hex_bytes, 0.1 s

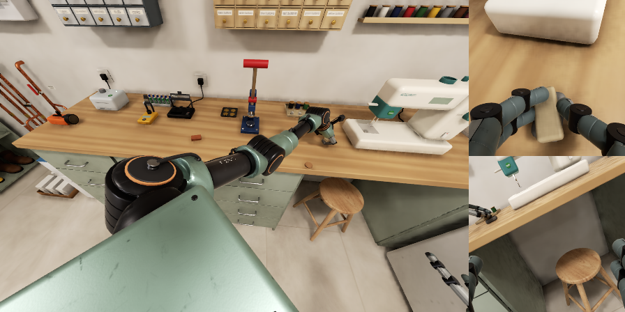R 611 537 69, 24 15 96, 88 38 -28, 126, tips 0 -75 146, 12 74 147, -12 74 147. L 477 500 600, 66 69 29, 19 21 -96, 13, tips 0 18 145, 12 -6 146, -12 -18 146. Camera 1453, 0 73 69, 100 0 0

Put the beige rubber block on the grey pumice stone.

800800800800800800000800800800800800800800800800800800800800800800FF280083480D8008008008007C880C
